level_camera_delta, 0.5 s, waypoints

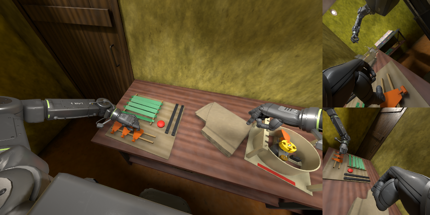R 309 331 219, -26 95 16, -51 -27 82, 0, tips 18 37 68, 14 40 105, 5 37 63, -9 34 55, -19 32 50. L -135 532 303, 39 91 -11, -87 41 27, 15, tips 14 -20 91, 14 -58 91, 5 -36 62, -8 -34 55, -18 -34 49. Base. Head 14 49. Camera 1413, 0 75 66, 100 0 0

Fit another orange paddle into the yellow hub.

R500500500t500500501i500500500m500500500r500500501l500500501 L470531475496507492499t500500500i500500500m500500500r500500500l500500501 B500500500
